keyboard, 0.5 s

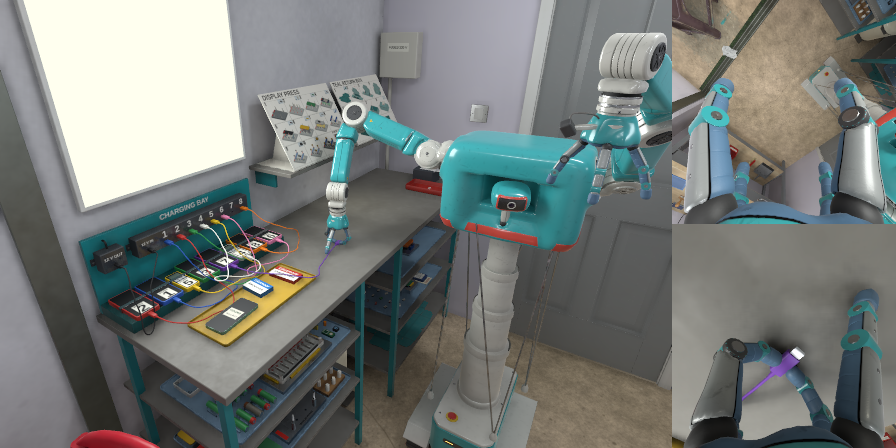R -3 739 1404, 0 100 0, 89 0 -46, 11, tips 0 -12 111, 88 0 115, 0 12 111, -92 0 112. L 462 254 691, -1 100 0, -83 -1 55, 126, tips 0 73 123, 73 0 123, 0 -73 123, -73 0 123. Base. Camera 741, -1 42 91, 100 2 0

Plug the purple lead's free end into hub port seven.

R> x11 index -3 0 1 middle 0 -1 0 ring 8 0 6
